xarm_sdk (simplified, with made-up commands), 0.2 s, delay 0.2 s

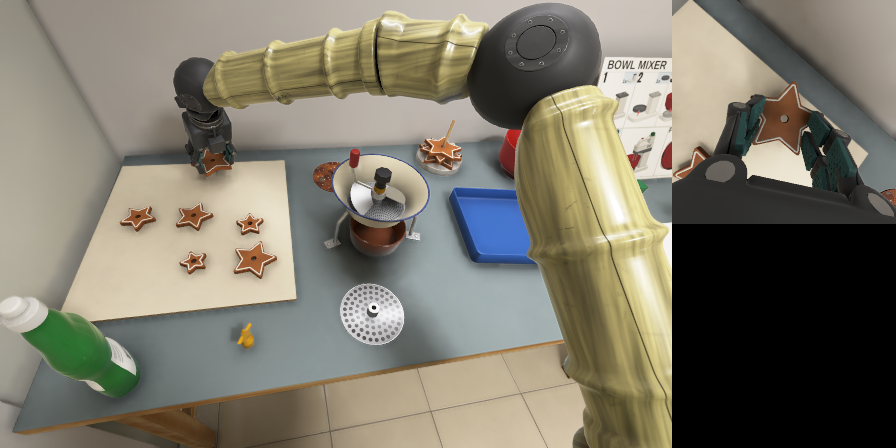R 962 -6 75, 39 4 -92, 11 -99 1, 58. Base. Camera 314 38 555, 55 -35 -76, -45 -89 8
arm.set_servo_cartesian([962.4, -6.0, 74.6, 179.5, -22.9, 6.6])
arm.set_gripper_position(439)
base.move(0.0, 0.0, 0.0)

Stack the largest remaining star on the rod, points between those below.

arm.set_servo_cartesian([936.2, -103.7, 99.2, 179.9, -22.7, 3.6])
arm.set_gripper_position(431)
base.move(0.1, 0.0, 0.0)
